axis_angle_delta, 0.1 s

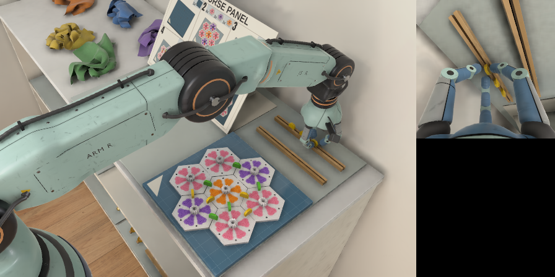R 713 -53 37, 13 1 -99, -49 87 -6, 20, tips 0 -18 146, 16 9 146, -16 9 146. Base. Camera 74 -425 776, 41 54 -73, 79 -61 -1

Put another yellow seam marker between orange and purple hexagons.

position: 0.0 0.0 0.0; gripper: 1.8; thumb: 0.0 0.2 0.0; index: -0.2 -0.1 0.0; middle: 0.2 -0.1 0.0
base: 0.0 0.0 0.0
